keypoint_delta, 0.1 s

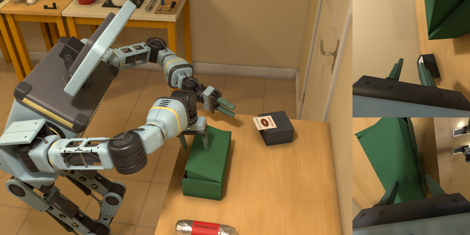R 18 1016 1066, 17 98 -5, -95 18 25, 71. L 167 994 1238, 78 14 -61, 6 95 30, 42. Base. Camera 1132, -3 63 77, 100 5 0

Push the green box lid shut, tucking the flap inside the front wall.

R512510497463517511469490510 L511496476514523554537524554 B500500500
